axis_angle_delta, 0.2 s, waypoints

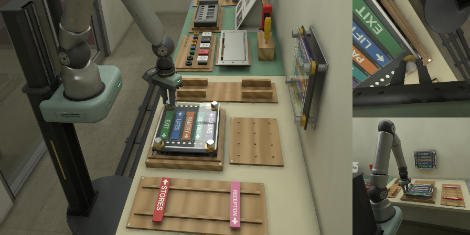R 380 -34 74, 0 0 -100, -85 52 0, 24. Base. Camera 608 -1093 786, -15 79 -59, 99 14 -7

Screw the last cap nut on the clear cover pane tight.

position: 0.0 0.0 0.0; gripper: 3.4
base: 0.0 0.0 0.0
